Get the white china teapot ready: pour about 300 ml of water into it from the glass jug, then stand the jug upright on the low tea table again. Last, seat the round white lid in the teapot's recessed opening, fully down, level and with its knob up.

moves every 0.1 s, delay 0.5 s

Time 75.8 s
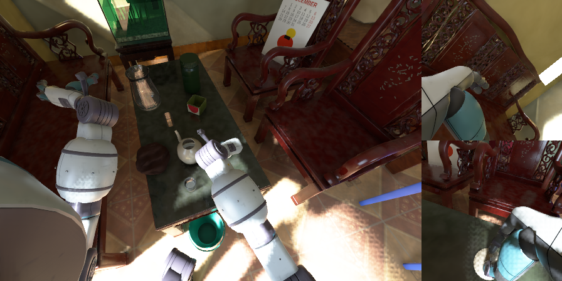C557 R519681354488594532593500536005t521539652i524576654m509554592e556642227 L372602383471520594596500530119t521525645i530359646m506358648e405643239

R500499500
Ri500498500
R500498500t500503500i500497500m500500499
R500497500t501504499i501496499m500500498
R500496500t501506499i501495498m500500498
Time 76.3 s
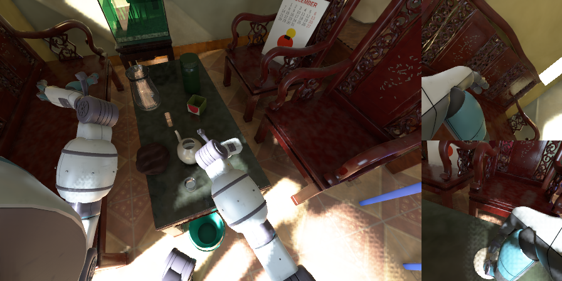C557 R519681354488594532593500536004t521540652i524575654m509554587e556642227 L372602383471520594596500530119t521525645i530359646m506358648e405643239

R500495500t501507498i501493498m500500498
R500495500t501508498m500500498
Rt501509498i501492498m500500498
Ri501491498m500501498
Rt501510498i501490497m500501498
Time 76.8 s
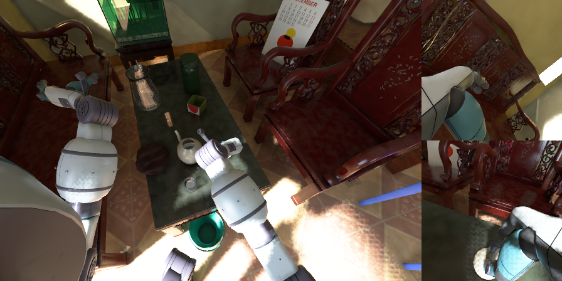C557 R519680354488594532593500536003t521541652i524574654m509554586e556642227 L372602383471520594596500530119t521525645i530359646m506358648e405643239

Rt502512497i502489496m500501497
R500495500t502513497i502487496
R500486500t502514496i502486496m500500498e503499503
R500476500e504497506
R500467499e503497508
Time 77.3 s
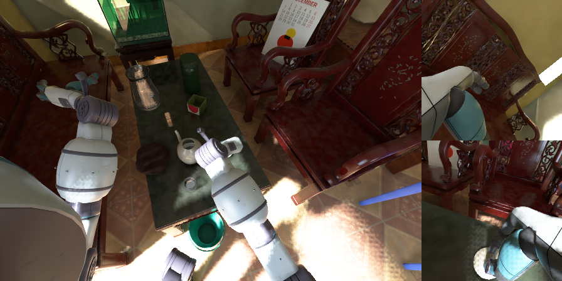C557 R519678354488594532593500536002t521542652i524573654m509555583e556642227 L372602383471520594596500530119t521525645i530359646m506358648e405643239

R499459500e501496511
R499454500t502514496m500500499e500495514
R495452498500499500500e499494515
R487455493500497500500e497495514
R477463488499495500500e494497511
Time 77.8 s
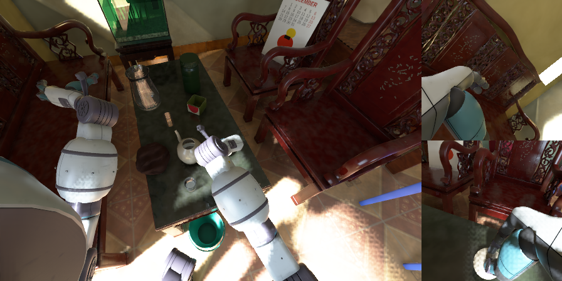C557 R519673354488594532593500536001t521542653i524573655m509556580e557642228 L372602383471520594596500530119t521525645i530359646m506358648e405643239

R467474484499493500500e490499506
R459487481500491500500e488502500
R457497479500490500500e488504495
R459503480499490500500e488504494
R462503482500491500500e489503495
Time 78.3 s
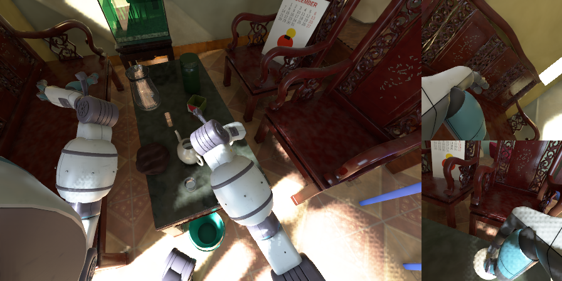C557 R516649353487594532593500538001t521542653i524573655m509555579e557639234 L372602383471520594596500530119t521525645i530359646m506358648e405643239

R468503485500493500500e491503496
R476503488500495500500e493502497
R485502493499497501500
R494501497499498501500
hold
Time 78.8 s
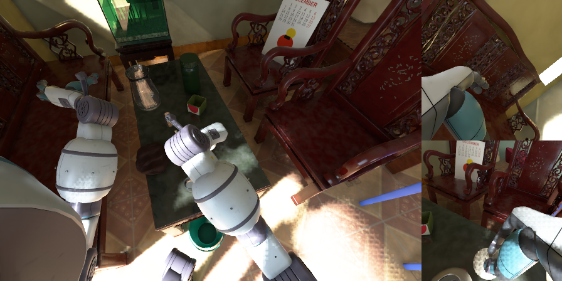C557 R496643343482594529585500552001t521542653i524573655m509555579e551640234 L372602383471520594595500530119t521525645i530359646m506358648e405643239

hold
hold
R495502508e504495512
R489504517e507489526
R485507524e509483535
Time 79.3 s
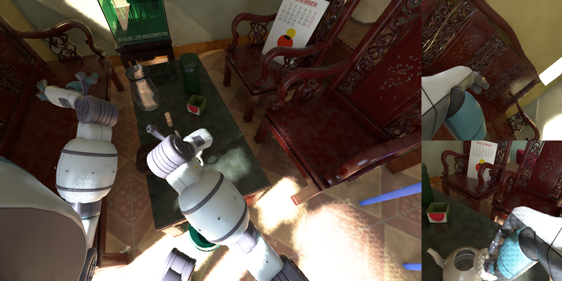C557 R484644337480594527581500559001t521542653i524573655m509555579e548641233 L372602383471520594595500530119t521525645i530359646m506358648e405643239

R484508525e510480537
R488510519e511482531
R493512512e512486522
R497512506e511491513
R499511503e509494507
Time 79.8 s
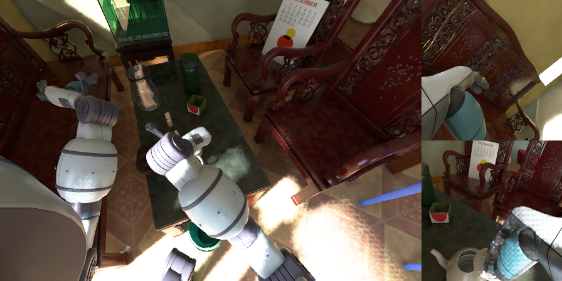C557 R482645341480594527581500559001t521542653i524573655m509555579e549639238 L372602383471520594595500530119t521525645i530359646m506358648e405643239

R499510500e509495505
R500508500e508495505
Re505498502
R500506500
hold
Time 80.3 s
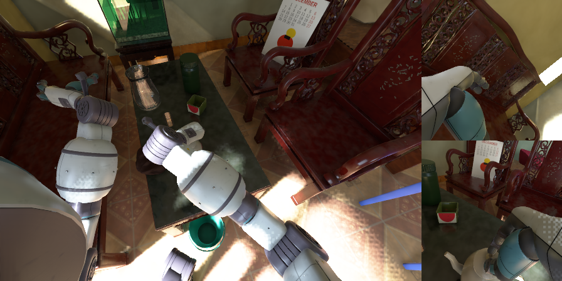C557 R477650349480594527581500559001t521542653i524573655m509555579e554631252 L372602383471520593595500530119t521525645i530359646m506358648e405643239

hold
R500504500t502510497i502489496e503497503
R500501500t501503499i501496499e506494507
R500500500t500499500i500501500e504496505
Re501499502
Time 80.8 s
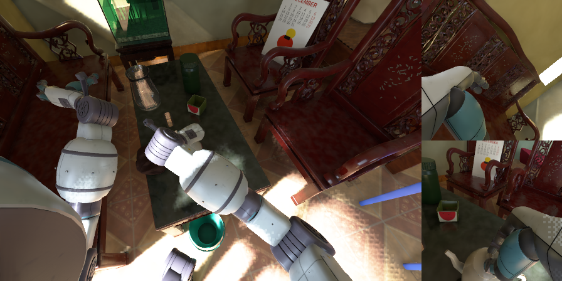C557 R477652350479594528581500559001t522543653i524573655m509555579e557629255 L372602383471520594596500530119t521525645i530359646m506358648e405643240

R499499499i500501500
R500497499t500499500i500501500
R502489497t500497500i499503500
R505479494t500492500i499507500m500500502
R508470489t500490500i498510499m500497505e508495504
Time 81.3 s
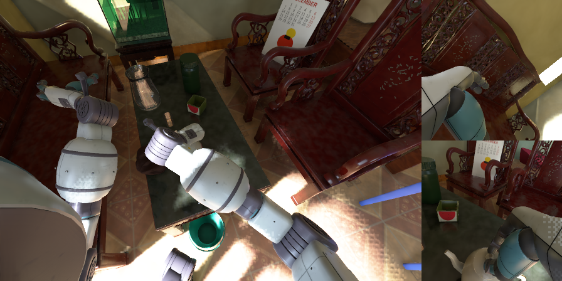C557 R477652350479594527581501559002t522542653i524574655m509555579e559627256 L372602383471520594596500530119t521525645i530359646m506358648e405643239

R510464485t500488501i499511500m500499508e511493505
R515459481t500488500i499511500m500500505e512494504
R517459478t500488500i499511500m499501508e509499498
R514467480t500488500i499511500e486517480
R510476485t500490500i499511500m500500505e464530465
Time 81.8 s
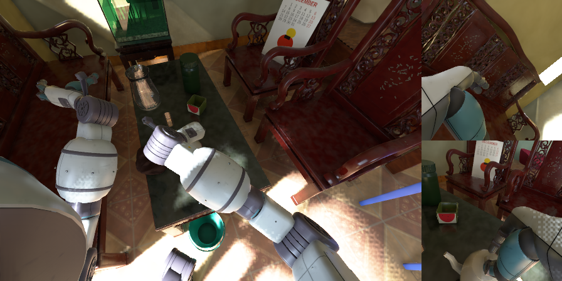C557 R477649349479594527581500559006t521539653i524577655m509555579e560627256 L372602383471520594596500530119t521525645i530359646m506358648e405643239

R508483487i500507500m500500502e455532461
R509483488e457525466
R509483488501501499500m500500501e459519471
R509483489e463513475
R506490493e476507485
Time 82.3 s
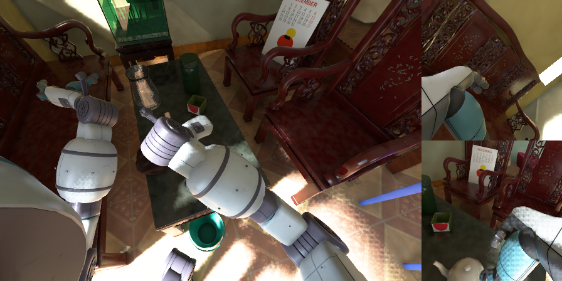C557 R484629340479594528581500559031t521522653i522593655m509554589e562628254 L372602383471520594596500530119t521525645i530359646m506358648e405643239

Re491502495
R500501500
R500500500
hold
hold
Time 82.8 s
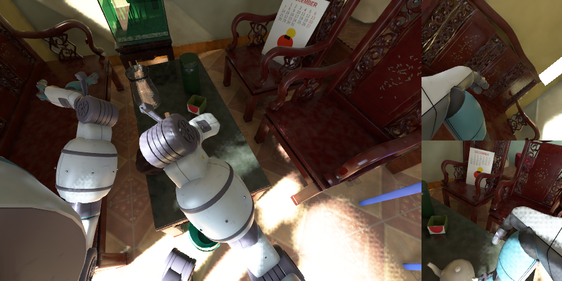C557 R489618332479594527581501559044t521514653i522602655m509554593e541640237 L372602383471520594596500530119t521525645i530359646m506358648e405643239

hold
hold
hold
hold
hold
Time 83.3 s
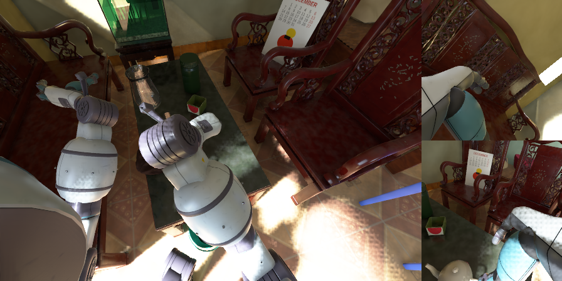C557 R490617331480594528581500559044t521514653i522602655m509554593e538641236 L372602383471520594596500530119t521525645i530359646m506358648e405643239

hold
hold
hold
hold
hold
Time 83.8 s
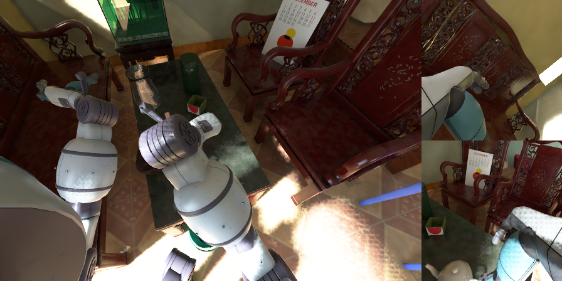C557 R490617331480594528581500559044t521514653i522602655m509554593e538641236 L372602383471520594596500530119t521525645i530359646m506358648e405643239

hold
hold
hold
hold
hold
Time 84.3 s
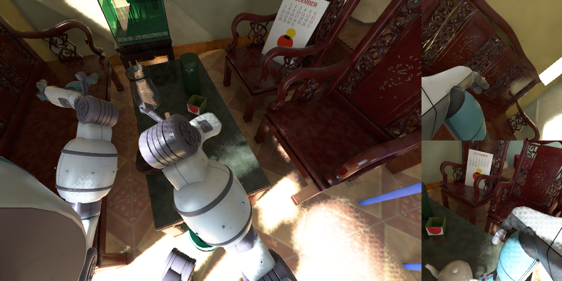C557 R490617331480594528581500559044t521514653i522602655m509554593e538641236 L372602383471520594596500530119t521525645i530359646m506358648e405643239

done
